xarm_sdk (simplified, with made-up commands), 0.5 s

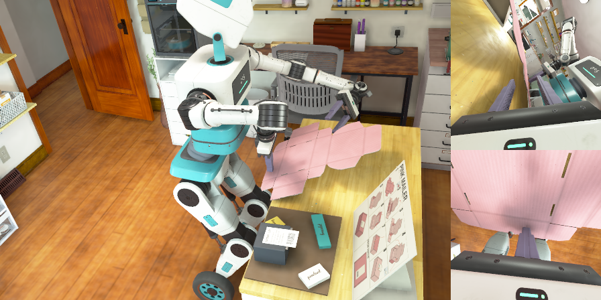R 246 -44 775, 0 14 -99, 1 -99 -14, 0. L 454 202 853, -33 -93 -15, -40 -1 91, 60. Base. Camera 641 -1372 1846, -33 75 -57, 94 33 -11
right.set_servo_cartesian([245.9, -43.9, 775.4, -172.2, 0.0, 0.7])
right.set_gripper_position(0)
left.set_servo_cartesian([454.1, 202.2, 853.4, 99.5, -22.0, -23.3])
left.set_gripper_position(400)
base.move(0.0, 0.0, 0.0)

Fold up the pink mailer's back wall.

right.set_servo_cartesian([246.6, -44.6, 774.5, -172.1, 0.0, 0.7])
left.set_servo_cartesian([452.0, 134.0, 853.7, 102.4, -19.5, -30.5])
left.set_gripper_position(201)
base.move(-0.1, 0.0, 0.0)
